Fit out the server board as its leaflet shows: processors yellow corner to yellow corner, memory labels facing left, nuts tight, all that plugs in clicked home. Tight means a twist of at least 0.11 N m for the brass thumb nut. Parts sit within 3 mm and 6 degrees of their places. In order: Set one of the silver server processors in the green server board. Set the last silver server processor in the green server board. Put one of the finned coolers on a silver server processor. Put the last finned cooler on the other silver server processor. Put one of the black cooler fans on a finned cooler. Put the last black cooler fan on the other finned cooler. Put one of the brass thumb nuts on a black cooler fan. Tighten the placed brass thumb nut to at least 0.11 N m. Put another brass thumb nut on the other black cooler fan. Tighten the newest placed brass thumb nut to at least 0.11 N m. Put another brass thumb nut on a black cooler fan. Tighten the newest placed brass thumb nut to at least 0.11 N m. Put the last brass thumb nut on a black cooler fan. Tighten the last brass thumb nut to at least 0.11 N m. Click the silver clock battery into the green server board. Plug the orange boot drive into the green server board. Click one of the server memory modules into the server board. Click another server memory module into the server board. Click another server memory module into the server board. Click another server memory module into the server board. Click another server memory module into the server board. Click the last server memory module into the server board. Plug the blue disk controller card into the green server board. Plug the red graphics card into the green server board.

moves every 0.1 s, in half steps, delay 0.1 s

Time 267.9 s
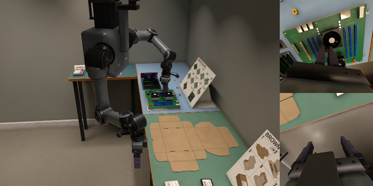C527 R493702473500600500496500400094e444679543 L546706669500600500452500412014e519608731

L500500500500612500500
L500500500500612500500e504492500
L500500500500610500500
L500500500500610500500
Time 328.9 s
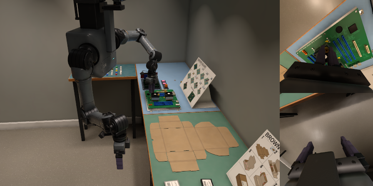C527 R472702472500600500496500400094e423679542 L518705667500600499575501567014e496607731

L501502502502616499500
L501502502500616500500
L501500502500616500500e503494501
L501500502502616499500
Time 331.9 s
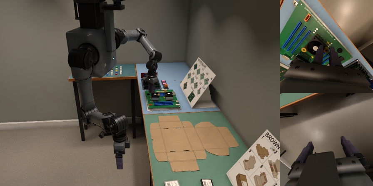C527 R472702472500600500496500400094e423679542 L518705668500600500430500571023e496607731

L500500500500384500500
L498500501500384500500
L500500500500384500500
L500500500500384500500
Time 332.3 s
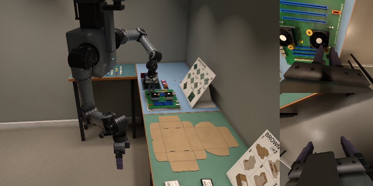C527 R472702472500600500496500400094e423679542 L518705668500600500400500491023e496606731

L500500500500384500500
L500500500500382500500
L500500500500382500500
L502500499500384500500
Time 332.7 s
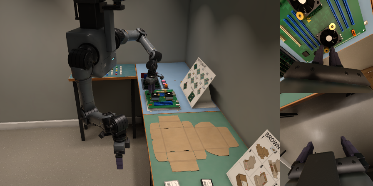C527 R472702472500600500496500400094e423679542 L518705668500600500444500417023e496607731

L500500500500384500500
L500500500500384500500e503496498
L500500500500384500500
L500500500500384500500
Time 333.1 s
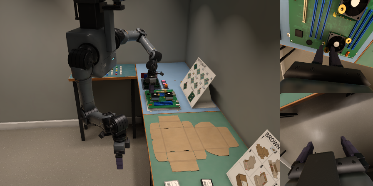C527 R472702472500600500496500400094e423679542 L518705668500600500529500404023e496607731

L498500501500384500500
L500500500500382500500
L502500499500382500500
L500500500500384500500
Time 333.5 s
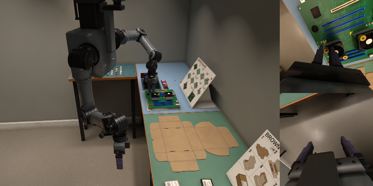C527 R472702472500600500496500400094e423679542 L518705668500600500593500463023e496607731

L500500500500384500500
L500500500500384500500
L500500500498384501500
L500500500498384501500e501498497
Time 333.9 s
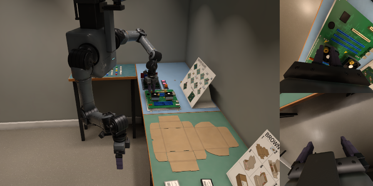C527 R472702472500600500496500400094e423679542 L518705668500600500587500549023e496608731

L500500500500382500500
L502500499500384500500
L499500498500392500486
L500500500500432500500
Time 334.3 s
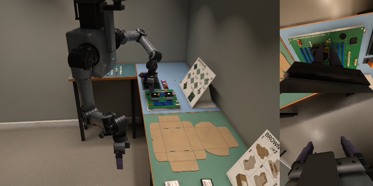C527 R472702472500600500496500400094e423679542 L518705668500600500517500599023e496608731

L500500500
hold
hold
hold
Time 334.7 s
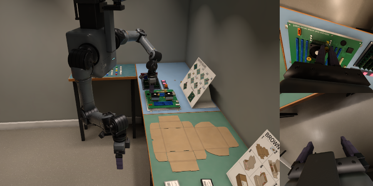C527 R472702472500600500496500400094e423679542 L518705668500600500487500599015e496608731

hold
L500500500500500500504
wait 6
L498500501500550500500
L498500501500598500500
L498500501500614500500
L498500501500616500500e503492498
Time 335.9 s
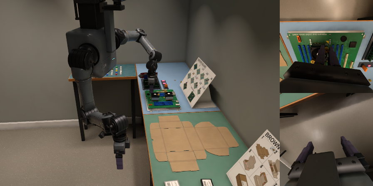C527 R472702472500600500496500400094e423679542 L518705667500600500523500597015e495608731

L498500501500616500500
L498500501500616500500
L499500503500616500500
L499500503502618499500
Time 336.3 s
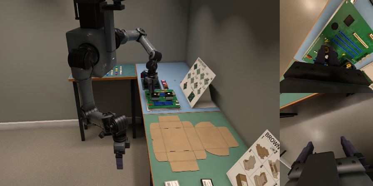C527 R472702472500600500496500400094e423679542 L518705667500600499590500543015e496607731

L501500502502618499500
L501500502502616499500
L501500502500616500500
L501500502500618500500
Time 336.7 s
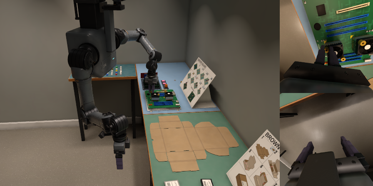C527 R472702472500600500496500400094e423679542 L518705667500600500590500457015e496607731

L501500502502616499500
L501500502502616499500
L503498501500616500500
L503498501500616500500e504492500
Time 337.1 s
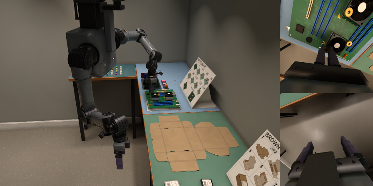C527 R472702472500600500496500400094e423679542 L518705667500600500523500403015e496607731

L503498501499618498500
L500498500499618498500
L500498500500616500500
L500498500500616500500
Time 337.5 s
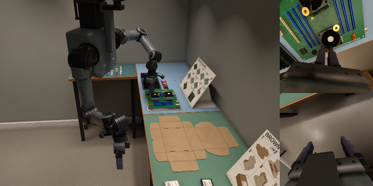C527 R472702472500600500496500400094e423679542 L518705668500600500439500421014e496606731

L500498500500616500500
L500498500500616500500
L500498500500618500500
L500498500500618500500
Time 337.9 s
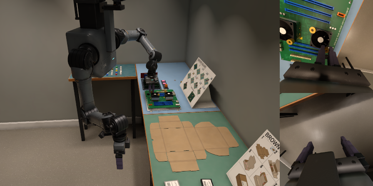C527 R472702472500600500496500400094e423679542 L518705668500600500400500497014e496607731

L500498500500616500500
L500498500500608500510
L500498500500568500509
L500498500500524500500
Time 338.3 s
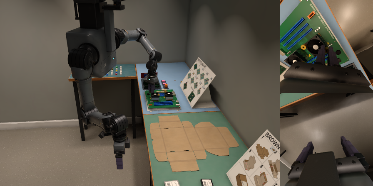C527 R472702472500600500496500400094e423679542 L518705668500600500433500575014e496607731

hold
hold
hold
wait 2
L500500500500450500500e503494501
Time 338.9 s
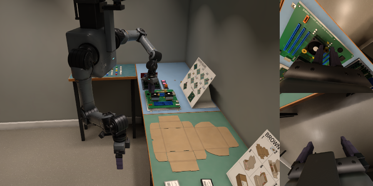C527 R472702472500600500496500400094e423679542 L518705668500600500442500581023e496607731

L500500500500400500500
L501500502500386500500
L500500500500384500500
L500500500500384500500
